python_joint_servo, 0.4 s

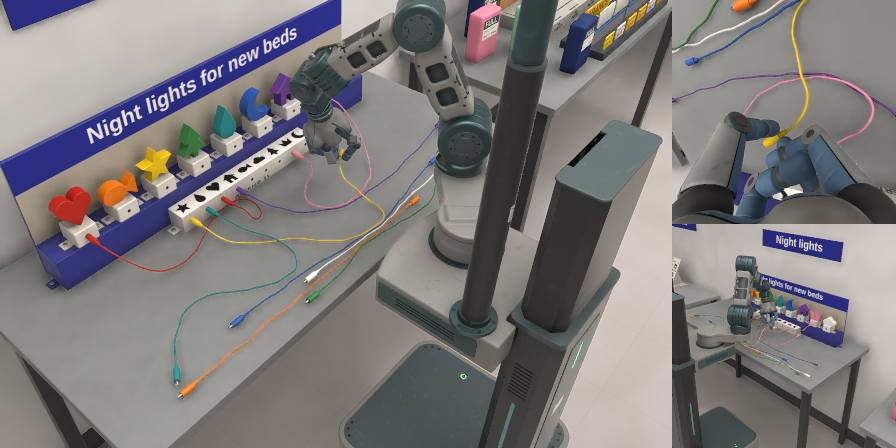R joints 49 -81 18 117 28 52 -26, 472 -62 89, 0 -34 -94, 79 57 -20, 3, tips 0 -21 156, -16 0 128, 0 1 145, 22 0 96. Torso joints 576. Base. Camera -391 924 1056, 49 -56 -67, -75 -66 0
arm.servo_j([0.853, -1.420, 0.309, 2.047, 0.489, 0.915, -0.457])
arm.gripper.move(0.003)
arm.move_thumb(0.000, -0.021, 0.156)
arm.move_index(-0.016, 0.000, 0.128)
arm.move_middle(0.000, 0.001, 0.145)
arm.move_ring(0.022, 0.000, 0.096)
torso.move(0.576)
base.move(0.000, 0.000, 0.000)

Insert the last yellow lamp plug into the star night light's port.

arm.servo_j([0.792, -1.540, 0.333, 1.931, 0.460, 0.885, -0.476])
arm.gripper.move(0.000)
arm.move_thumb(0.000, -0.007, 0.148)
arm.move_index(-0.017, 0.000, 0.127)
arm.move_middle(0.000, -0.011, 0.136)
arm.move_ring(0.023, 0.000, 0.099)
